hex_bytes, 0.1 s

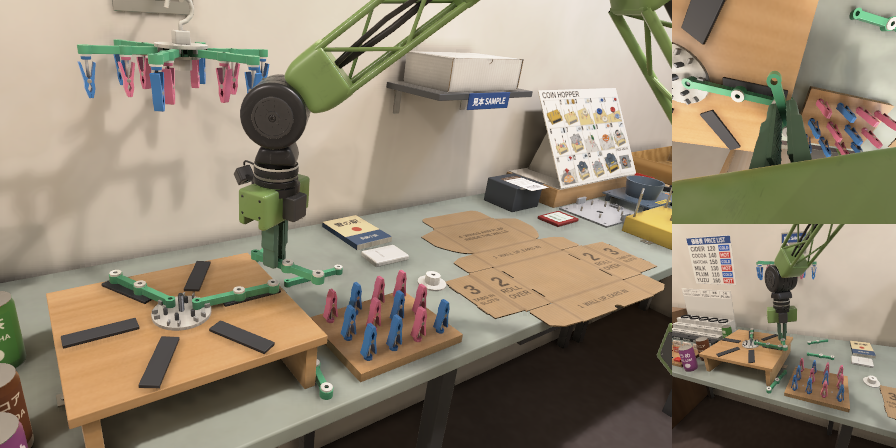R -72 368 674, 0 100 2, 51 -2 86, 9. Base. Camera 497, 3 40 92, 100 -7 0

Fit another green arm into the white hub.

7F76D97D68047F39B8FFF800800800
